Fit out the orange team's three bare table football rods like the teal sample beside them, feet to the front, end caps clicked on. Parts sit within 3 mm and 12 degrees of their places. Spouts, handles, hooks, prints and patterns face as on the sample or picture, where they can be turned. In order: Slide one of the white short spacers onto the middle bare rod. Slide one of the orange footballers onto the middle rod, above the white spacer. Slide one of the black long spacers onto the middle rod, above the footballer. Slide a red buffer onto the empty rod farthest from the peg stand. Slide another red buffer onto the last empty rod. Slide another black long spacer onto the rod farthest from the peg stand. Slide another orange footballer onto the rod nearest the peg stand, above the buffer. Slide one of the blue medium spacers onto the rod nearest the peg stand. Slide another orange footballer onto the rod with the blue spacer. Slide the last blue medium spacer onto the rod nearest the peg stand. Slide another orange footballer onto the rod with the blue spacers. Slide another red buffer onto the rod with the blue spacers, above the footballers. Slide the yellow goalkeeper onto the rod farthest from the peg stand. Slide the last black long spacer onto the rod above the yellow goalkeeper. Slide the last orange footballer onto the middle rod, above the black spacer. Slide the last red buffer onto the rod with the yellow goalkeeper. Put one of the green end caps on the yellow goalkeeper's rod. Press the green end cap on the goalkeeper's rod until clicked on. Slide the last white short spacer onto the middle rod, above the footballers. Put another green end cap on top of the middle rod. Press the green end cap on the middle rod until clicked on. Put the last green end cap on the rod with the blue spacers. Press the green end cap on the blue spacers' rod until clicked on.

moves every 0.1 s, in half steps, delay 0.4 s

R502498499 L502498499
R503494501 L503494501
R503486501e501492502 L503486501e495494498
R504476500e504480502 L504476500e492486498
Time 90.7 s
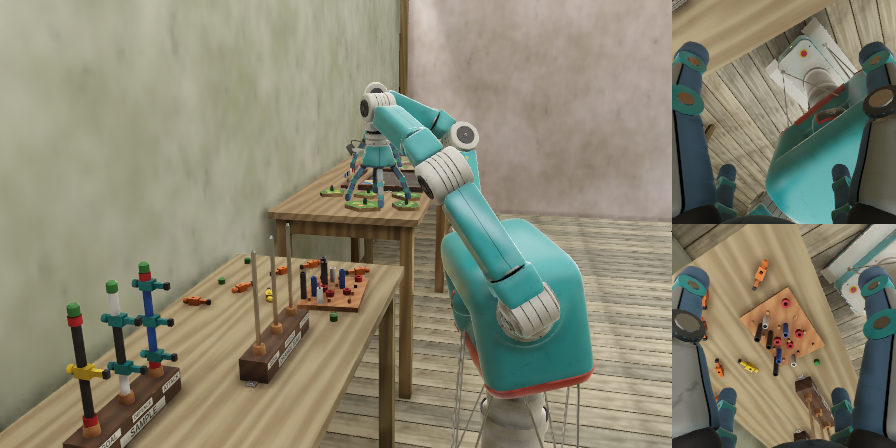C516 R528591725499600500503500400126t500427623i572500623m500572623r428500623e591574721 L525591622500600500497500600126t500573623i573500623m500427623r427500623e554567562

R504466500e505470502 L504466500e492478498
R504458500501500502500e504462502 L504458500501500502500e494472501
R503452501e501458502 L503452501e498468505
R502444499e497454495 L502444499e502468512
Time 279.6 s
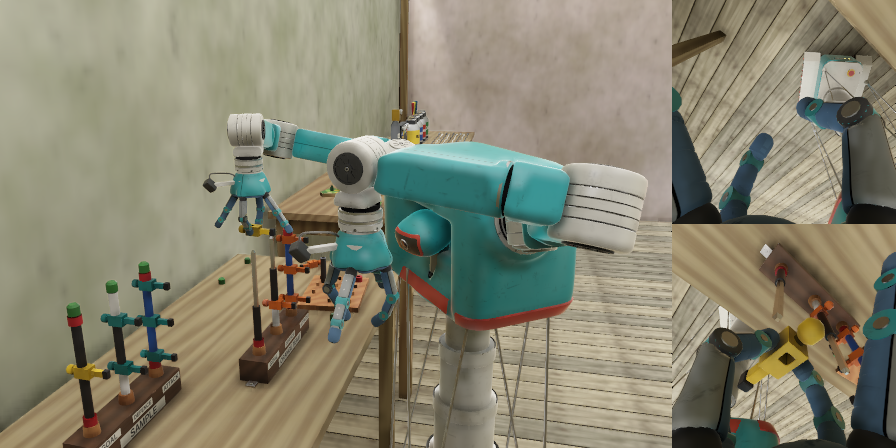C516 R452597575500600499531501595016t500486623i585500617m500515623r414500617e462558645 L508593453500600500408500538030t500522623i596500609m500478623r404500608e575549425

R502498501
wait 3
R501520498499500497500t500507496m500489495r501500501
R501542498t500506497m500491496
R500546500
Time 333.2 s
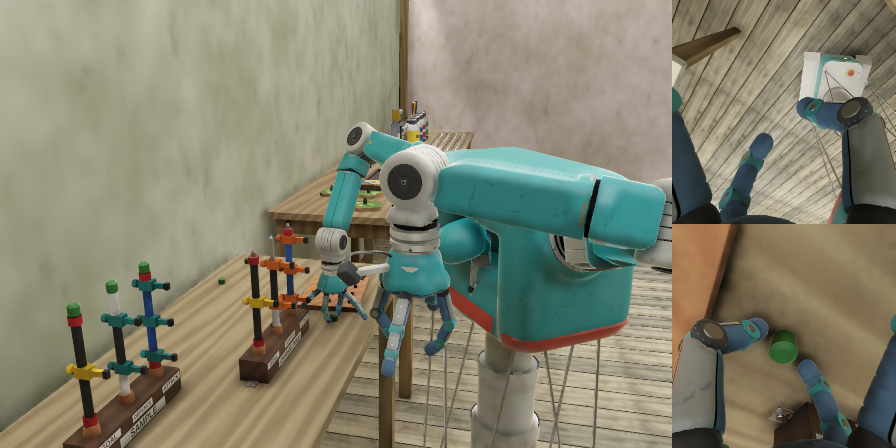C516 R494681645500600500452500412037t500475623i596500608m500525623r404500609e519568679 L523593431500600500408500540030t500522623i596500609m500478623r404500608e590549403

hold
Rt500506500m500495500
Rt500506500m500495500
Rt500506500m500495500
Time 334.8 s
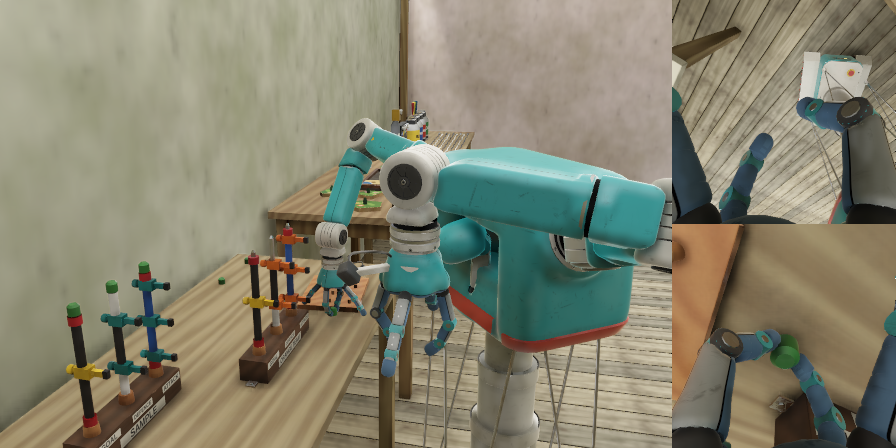C516 R494672645500600500452500412015t500487622i591500613m500516622r410500614e523562680 L523593431500600500408500540030t500522623i596500609m500478623r404500608e590549403

R488390481500496500500i494500503r504500502
R488390479500494500500i494500503r505500503
R488390479500494500500i494500503r505500503
R488390479499496498500
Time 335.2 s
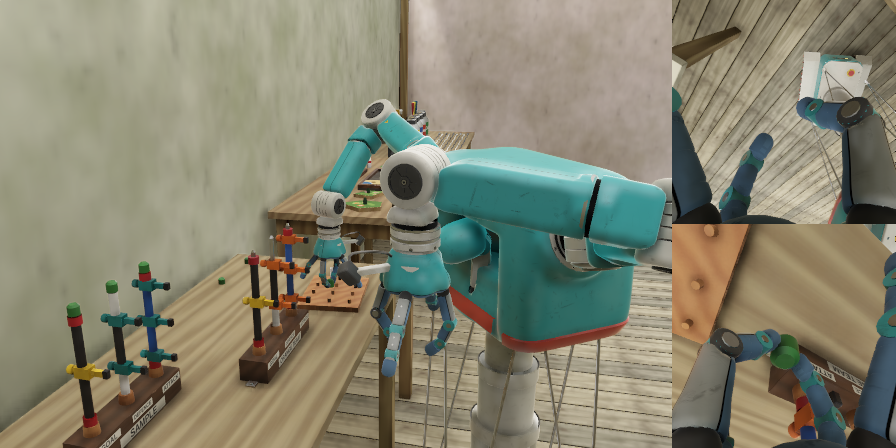C516 R492649641499600500455500411015t500487622i585500617m500516622r416500618e533551681 L523593431500600500408500540030t500522623i596500609m500478623r404500608e590549403

R488390479499496498500i496500502r502500501
R485392475500494500500
R483394470500494500500
R475406455500494500500
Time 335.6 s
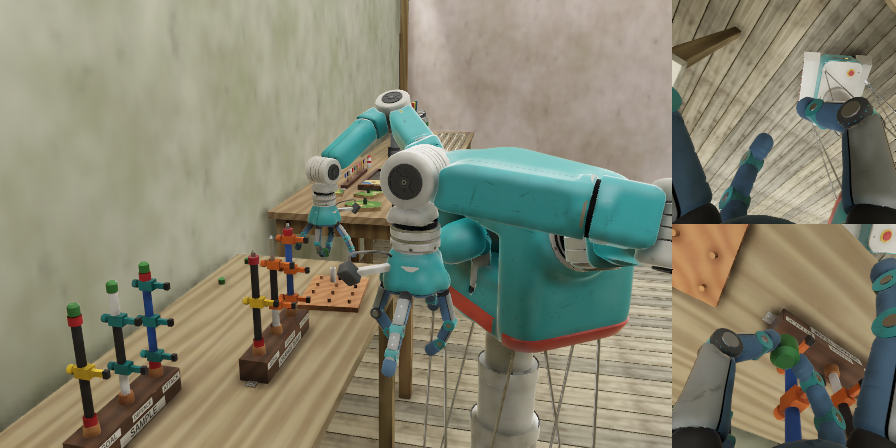C516 R489625636500600500458500409015t500487622i578500621m500516622r422500621e540546681 L523593431500600500408500540030t500522623i596500609m500478623r404500608e590549403

R461426436500494500500
R452450420500494500500
R447472409500496500500e385522456
R443488404500496500500
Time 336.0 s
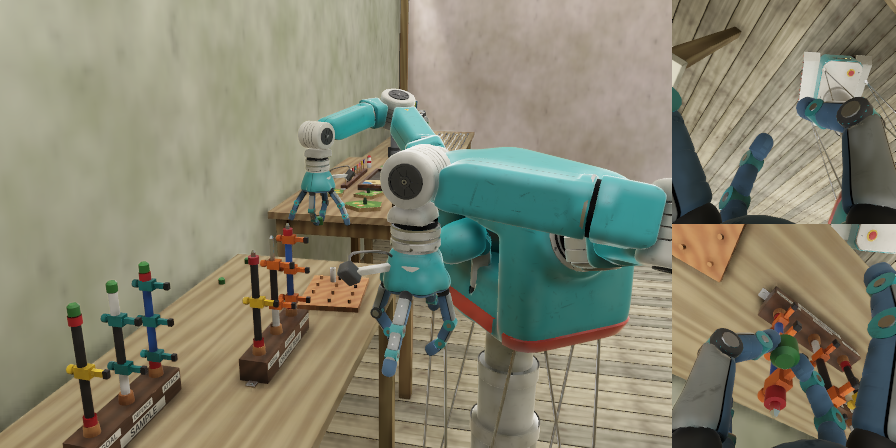C516 R485603629500600500462500407015t500487623i575500622m500516622r422500621e537546680 L524593431500600500408500540030t500522623i596500609m500478623r404500608e590549403

R443494404500496500500
R445500404498494501500
R445500404
R445500405501496502500
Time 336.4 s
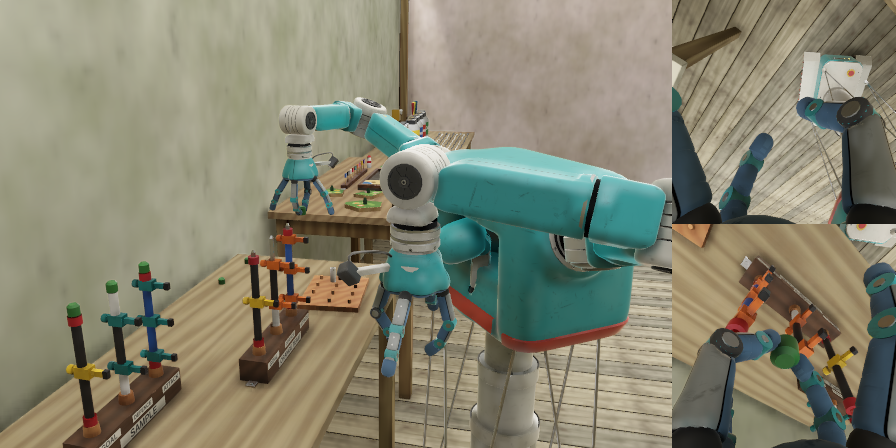C516 R474596611500600500466500406015t500487622i575500622m500516622r422500621e513551671 L523593431500600500408500540030t500522623i596500609m500478623r404500608e590549403

R445500404501494502500e432508409
R450500413e446506416
R462500432498496501500e464502433
R477500457e479504458
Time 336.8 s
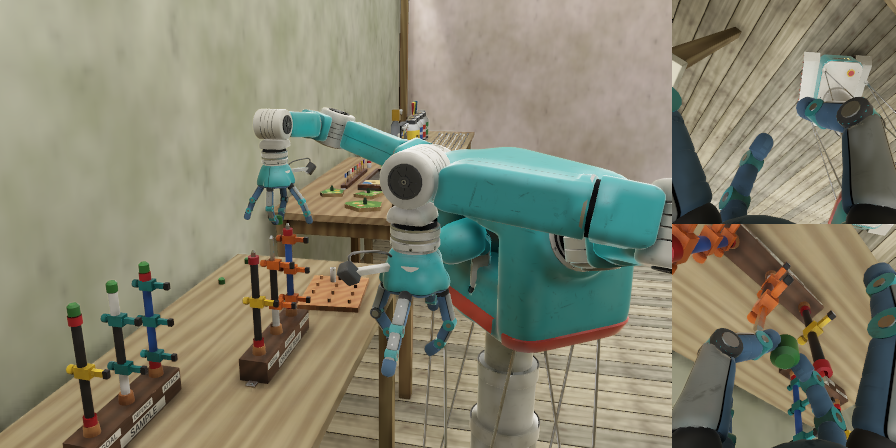C516 R461597590501600500469500405015t500487622i575500622m500516622r422500621e494555654 L523593431500600500408500540030t500522623i596500609m500478623r404500608e590549403

R488498479
hold
hold
hold
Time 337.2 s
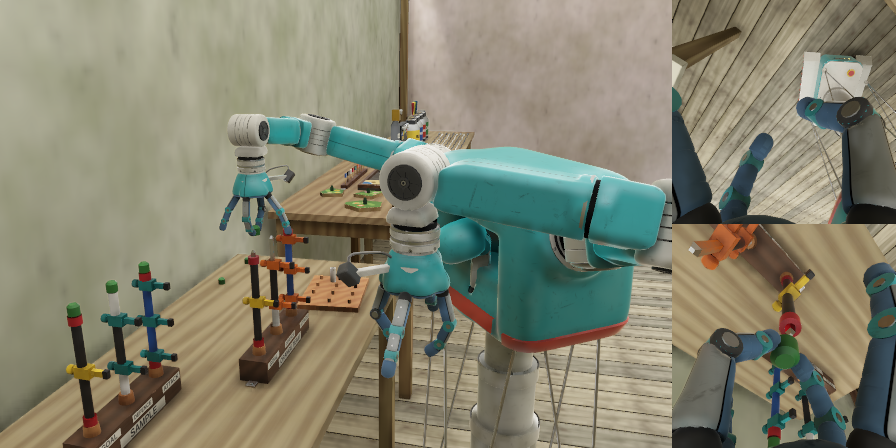C516 R453597575501600499472500404015t500487622i575500622m500516622r422500621e485556639 L523593431500600500408500540030t500522623i596500609m500478623r404500608e590549403

R502522501
R502546501
R502548501
R502534501
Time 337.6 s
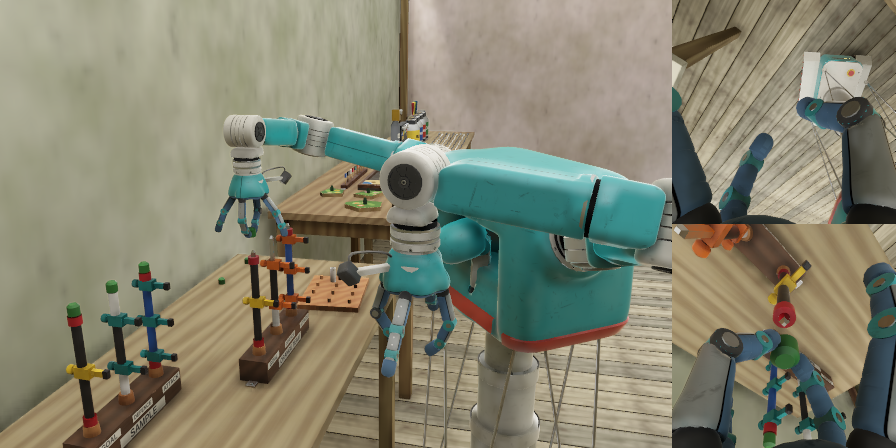C516 R452597574500600499472499404015t500487622i575500622m500516622r422500621e484556638 L523593431500600500408500540030t500522623i596500609m500478623r404500608e590549403

R502520499
R502512499
R500504500
hold
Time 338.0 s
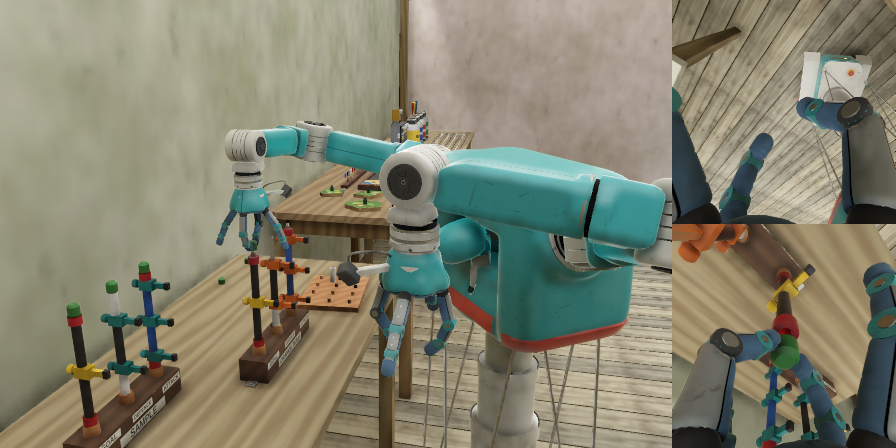C516 R452607574500600499472499404015t500487622i575500622m500516622r422500621e484560639 L523593431500600500408500540030t500522623i596500609m500478623r404500608e590549403

hold
Rt500504498m500494497
Rt500499500m500499500
R502498501t500499500m500501500
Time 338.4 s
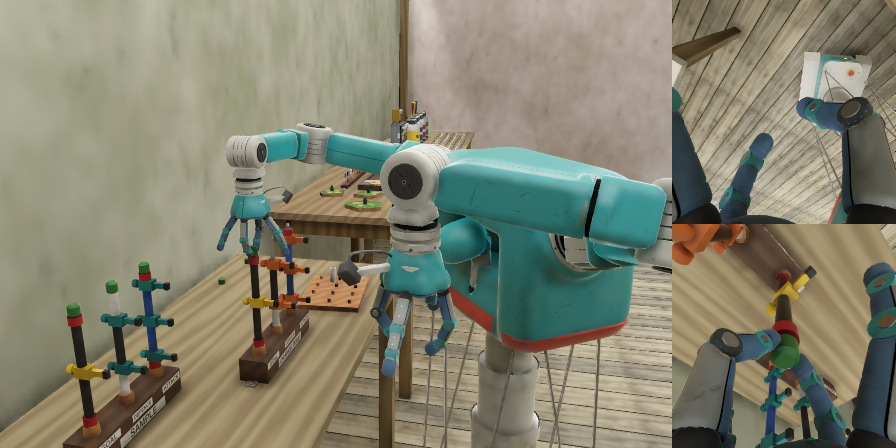C516 R452608574500600499472499404015t500487623i575500622m500515622r422500621e484561639 L523593431500600500408500540030t500522623i596500609m500478623r404500608e590549403

R502492501t500498500m500503500
R500472500t500497500m500503500
R499454498501500502500
R502464499t500497500i507500497m500501500r494500497
Ri512500494r489500494
Rt500498500i512500493m500501500r487500491
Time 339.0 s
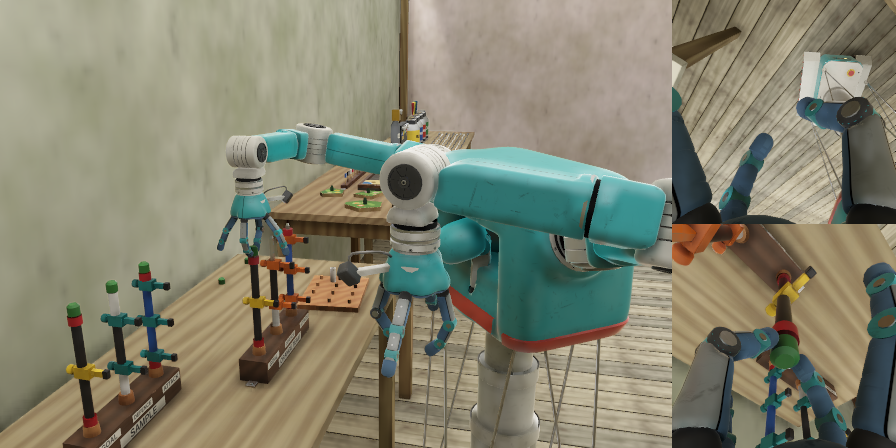C516 R452607574501600499472499404020t500484623i575500622m500518622r422500621e484560639 L523593431500600500408500540030t500522623i596500609m500478623r404500608e590549403

Ri513500491r490500492
Rt500504500i511500491m500497500r490500492
hold
Rt500504500r496500497
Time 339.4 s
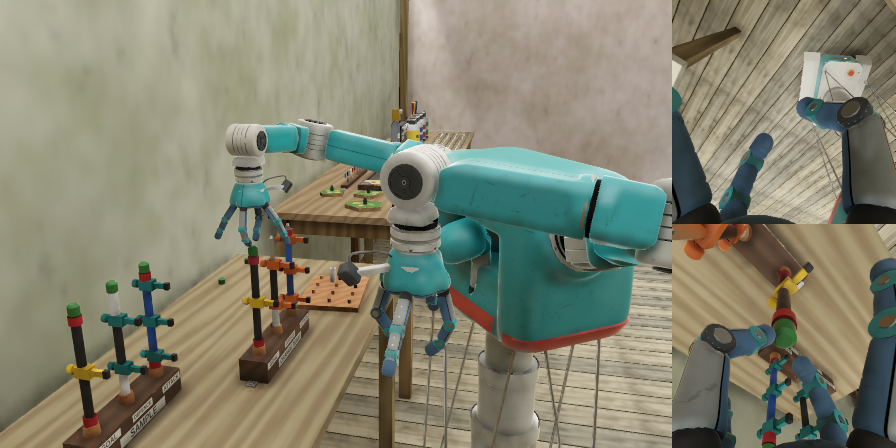C516 R452602574500600499472499404024t500481623i584500618m500519623r415500617e484558638 L523593431500600500408500540030t500522623i596500609m500478623r404500608e590549403

Rt500504500m500496500
Rt500504500
Rt500504500m500496500
Rt500504500m500496500
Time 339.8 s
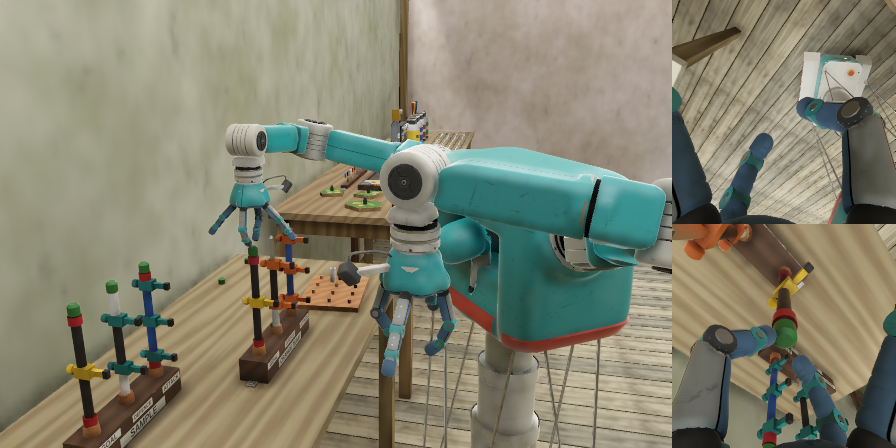C516 R452602574500600499472499404019t500484623i595500609m500517623r404500609e484558638 L523593431500600500408500540030t500522623i596500609m500478623r404500608e590549403

Rt500504500m500496500
Rt500504500m500496500
Rt500505500m500496500
Rt500505500m500496500
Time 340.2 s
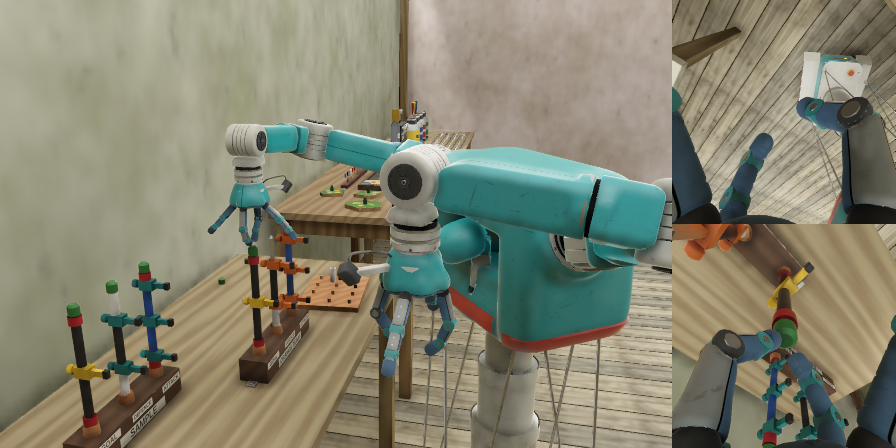C516 R452602574500600499472499404011t500489623i596500608m500513623r404500608e484558638 L523593431500600500408500540030t500522623i596500609m500478623r404500608e590549403

Rt500504500m500495500
Rm500495500
R502502499m500497499
R502506499t500509495i499500501m500488493r501500501
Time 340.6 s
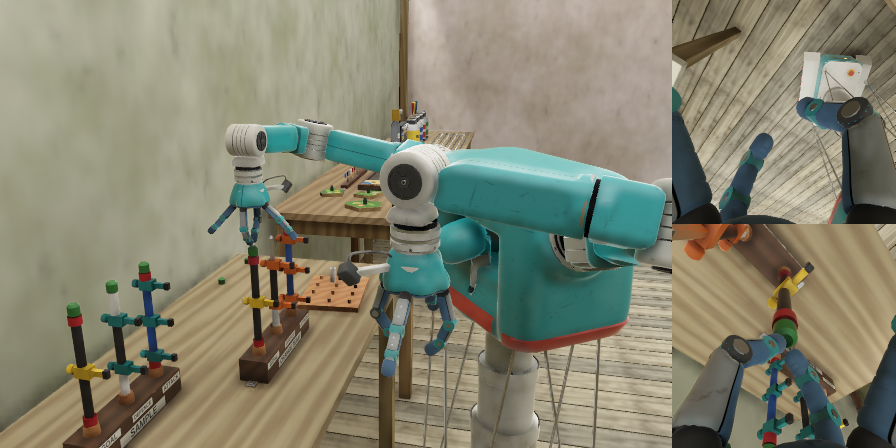C516 R452602574500600499472499404001t500494623i596500608m500509623r404500608e484558638 L523593431500600500408500540030t500522623i596500609m500478623r404500608e590549403

R502508499t500505497i497500503m500494496r505500504
R501504502i496500503
R502502501t500504498i496500504r504500503
Rt500513492i496500503m500481488r504500503
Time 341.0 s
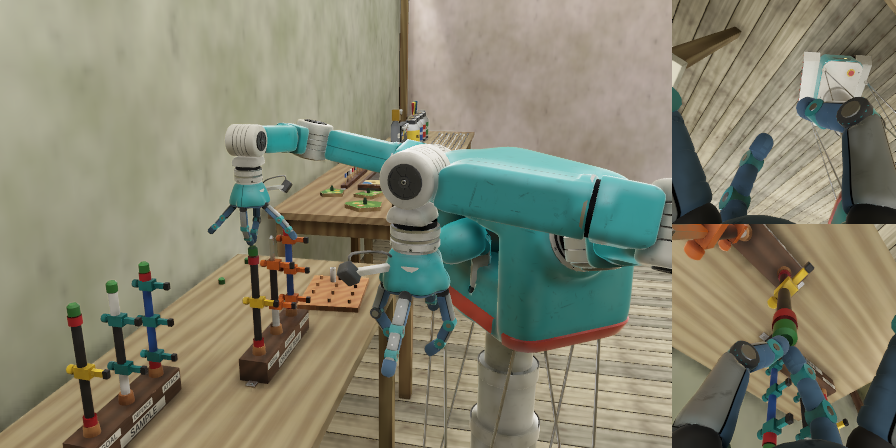C516 R452603574500600499472499404000t500496624i596500608m500506624r404500608e484559638 L523593431500600500408500540030t500522623i596500609m500478623r404500608e590549403

Rt500522483i495500504m500470475r505500504
Rt500526478i495500504m500465467r506500504
R500502500t500525479i494500504r506500504
R501508502i494500504m500466468r505500503
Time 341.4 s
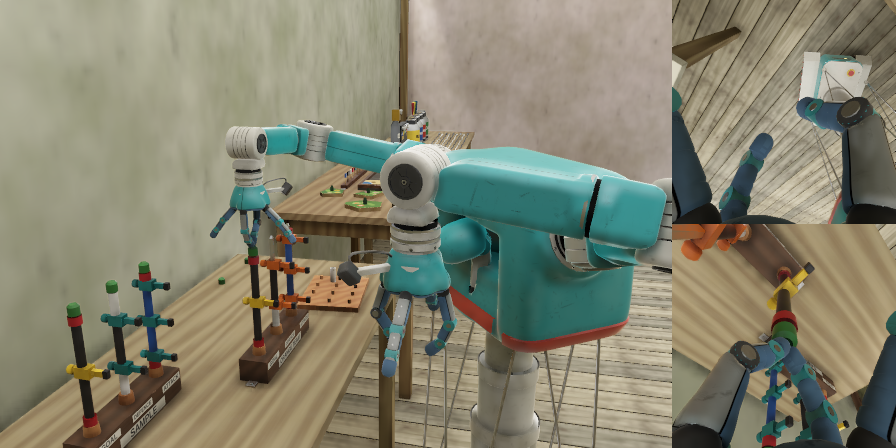C516 R452603574500600499472499404000t500497623i593500611m500506623r409500613e484559639 L523593431500600500408500540030t500522623i596500609m500478623r404500608e590549403

R501516502i494500504r506500503
R501524502i494500503r505500503
R501530502r505500503
R501536502r505500502
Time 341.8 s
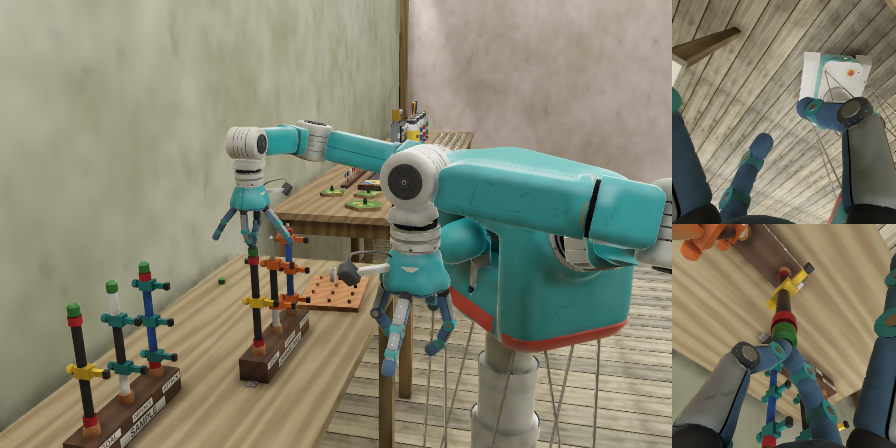C516 R452604574500600499472499404000t500499622i586500616m500505622r415500617e484559639 L523593431500600500408500540030t500522623i596500609m500478623r404500608e590549403

R501538502i496500502r503500501
R501538502i496500502r502500501
hold
Rr501500501
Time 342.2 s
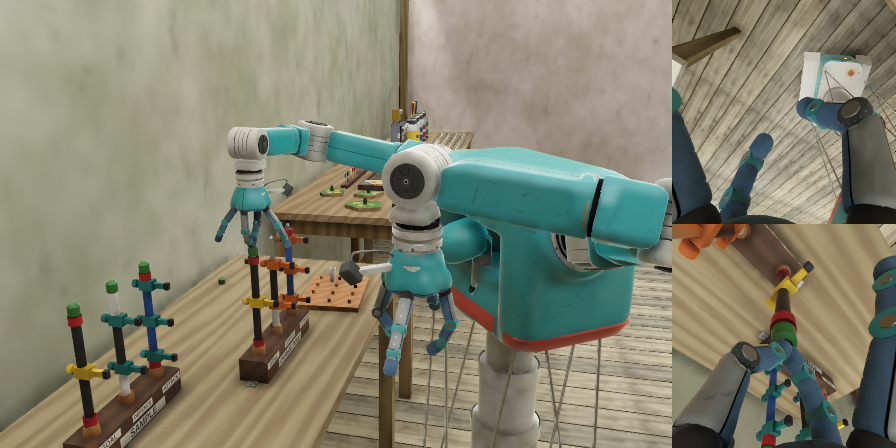C516 R452604574498600499472498404000t500499622i579500620m500505622r421500621e484560639 L524593431500600500408499540030t500522623i596500609m500478623r404500608e590549403

hold
R501536502r501500500
R501526502
R501514502
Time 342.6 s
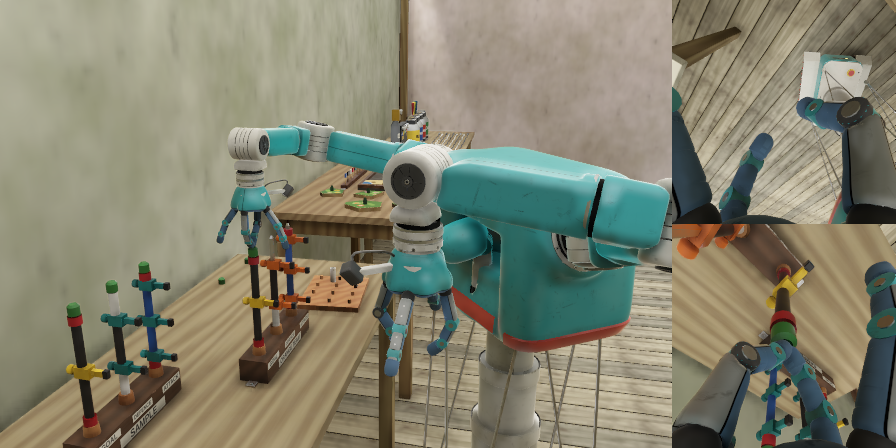C516 R452604574498600498472498404000t500499622i576500622m500506622r424500622e484560639 L524593431500600500408499540030t500522623i596500609m500478623r404500608e590549403

R501506502
R501502502
R501500502
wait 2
R503476512t500520483i502500499m500469473r498500499
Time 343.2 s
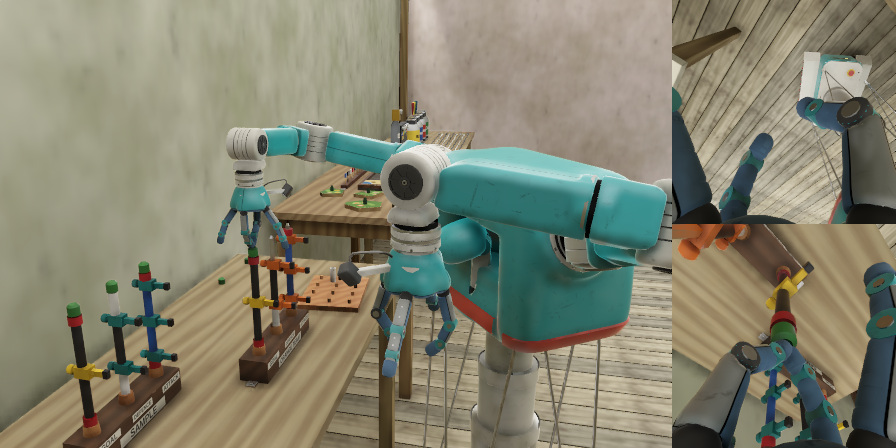C516 R452604574499600499472499404000t500499622i576500622m500505622r425500622e484560639 L523593431500600501408500540030t500522623i596500609m500478623r404500608e590549403

R510454528t500505493i510500495m500486488r490500495e514474519
R519450559t500485500i512500493m500509499r485500491e531468549
R530462587t500482501i514500491m500519501r486500491
R532474603500498500500t500482502i511500492r489500492
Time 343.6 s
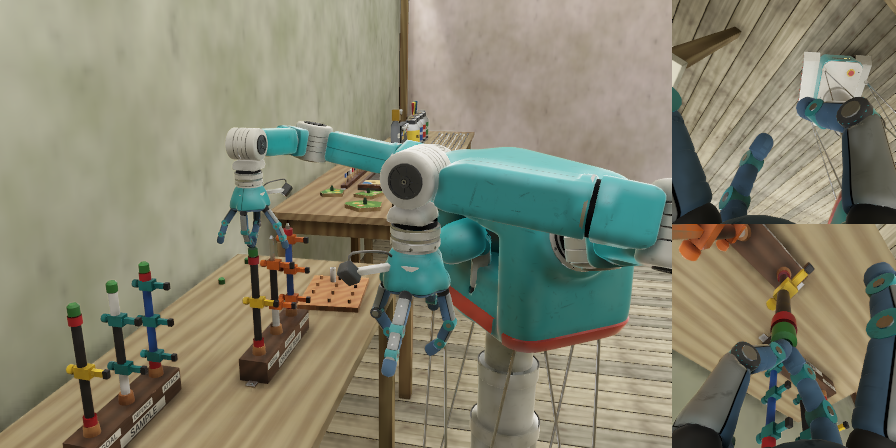C516 R452604574500600499472499404000t500499622i576500622m500505622r425500622e484559639 L523593431500600500408500540030t500522623i596500609m500478623r404500608e590549403

R533482605i509500493r493500495
R532484603i506500495r495500496
R535486605
R535490606
